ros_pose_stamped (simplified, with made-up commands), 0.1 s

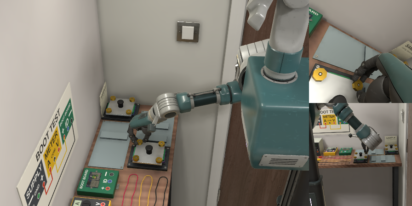R 409 -348 40, 1 -2 -100, 94 -33 1, 14, tips 5 32 122, 27 57 125, 7 66 127, -10 43 56, -22 42 51. Base. Camera 291 770 1108, 4 -78 -62, -100 -5 0
pose: {position: {x: 0.4092, y: -0.3479, z: 0.0404}, orientation: {x: 0.816, y: 0.577, z: -0.003, w: 0.009}}
gripper: {position: 0.0141}
thumb: {thumb_x: 0.0046, thumb_y: 0.0323, thumb_z: 0.1221}
index: {index_x: 0.0274, index_y: 0.0570, index_z: 0.1247}
middle: {middle_x: 0.0067, middle_y: 0.0659, middle_z: 0.1269}
ring: {ring_x: -0.0104, ring_y: 0.0427, ring_z: 0.0560}
little: {little_x: -0.0216, little_y: 0.0416, little_z: 0.0512}
base: {forward: 0.0000, left: 0.0000, turn_left: 0.000}

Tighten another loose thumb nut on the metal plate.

pose: {position: {x: 0.4074, y: -0.3517, z: 0.0620}, orientation: {x: 0.783, y: 0.622, z: -0.004, w: 0.013}}
gripper: {position: 0.0192}
thumb: {thumb_x: 0.0060, thumb_y: 0.0278, thumb_z: 0.1226}
index: {index_x: 0.0269, index_y: 0.0611, index_z: 0.1247}
middle: {middle_x: 0.0067, middle_y: 0.0681, middle_z: 0.1258}
ring: {ring_x: -0.0107, ring_y: 0.0431, ring_z: 0.0557}
little: {little_x: -0.0212, little_y: 0.0415, little_z: 0.0512}
base: {forward: 0.0000, left: -0.0002, turn_left: -0.002}
